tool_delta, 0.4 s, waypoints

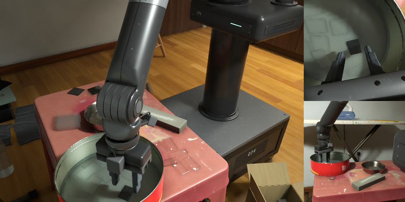R -61 497 419, 0 100 0, 92 0 -40, 44. Camera 1044, 0 54 84, 100 0 0

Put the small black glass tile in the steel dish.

R501500536500500500500
